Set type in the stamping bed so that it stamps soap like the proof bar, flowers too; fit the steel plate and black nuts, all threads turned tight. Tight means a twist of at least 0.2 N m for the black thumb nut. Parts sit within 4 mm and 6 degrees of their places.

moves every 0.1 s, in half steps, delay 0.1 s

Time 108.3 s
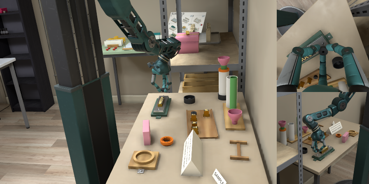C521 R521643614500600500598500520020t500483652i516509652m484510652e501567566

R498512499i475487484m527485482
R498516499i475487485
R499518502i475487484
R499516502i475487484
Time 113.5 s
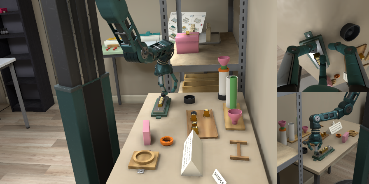C521 R528646611514597479554474420037t500471653i522513652m478513652e492576556

R480504457497478501500
R453506469496478503500t500504499
R451500501500476500500
R464500529500476500500
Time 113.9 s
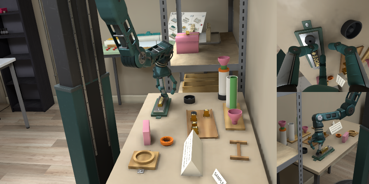C521 R524647605518597481566474429032t500478651i522513652m478513652e489579550

R488502543500478500500t500496501
R517502548500478500500
R537502535499478502500
R547500513500478500500t500498501
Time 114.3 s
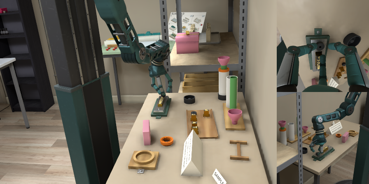C521 R523647614521596484577474442036t500473653i522513652m478513652e490576556

R544500487500480500500
R529500467500480500500t500502500
R508502460500478500500t500504499
R481504456497478501500t500504499
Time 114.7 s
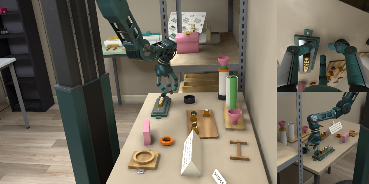C521 R531646612524597489585474455036t500472653i522513652m478513652e495574558

R461502470499478502500
R455502496500478500500
R460502523498476499500t500496501
R479502545498478499500t500493502
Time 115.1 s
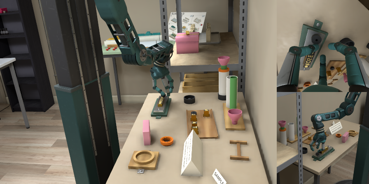C521 R524647608525597492592474470032t500479651i522513652m478513652e490577553

R504502553500478500500t500492502
R530502545502478501500
R542502524502480501500t500496501
R544502496500480500500
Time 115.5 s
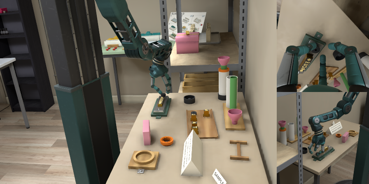C521 R526647618525597496596474486037t500470653i522513652m478513652e493573562

R533500473500478500500t500501500
R513500458500478500500t500503500
R486502451498478499500t500503500
R464500468498478499500
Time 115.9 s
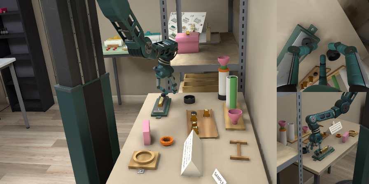C521 R531647613526597501597474501034t500475652i522513652m478513652e497572561

R453502491498478499500
R456502519500478500500t500495501
R468502531500482500500t500494502
R486502524500490500500
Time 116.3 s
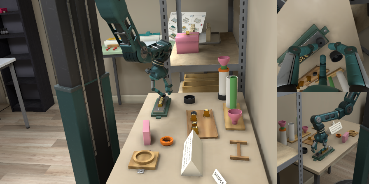C521 R523647612526597505595474517034t500475652i522513652m478513652e491575557

R496502509t500496501
hold
Rt500501500
Rt500502499
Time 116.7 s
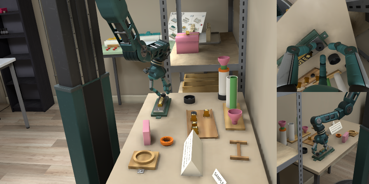C521 R522647615526597505594474520037t500471653i522513652m478513652e491575559

R501500503t500503499
R507500519
R514500535t500501500
R529500532
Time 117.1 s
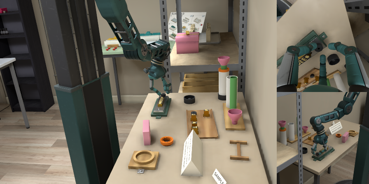C521 R522647617525597505595474520036t500472653i522513652m478513652e492574560

R544500514
R542500487t500502499
R532500464
R507502452
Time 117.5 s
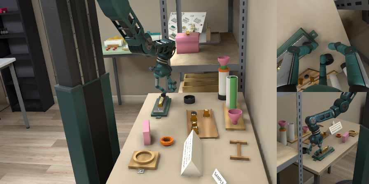C521 R530647619526597505595474519035t500474652i522513652m478513652e497569566

R484500455500500500500
R465500472t500499501
R454502494
R461502521t500497501
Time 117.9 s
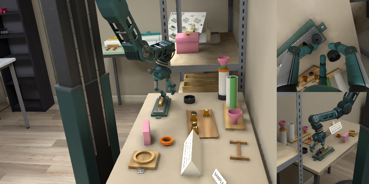C521 R526647611525597505595474519034t500476652i522513652m478513652e493574558

R476500542t500497501
R499500548t500496501
R524502542t500498501
R541502521
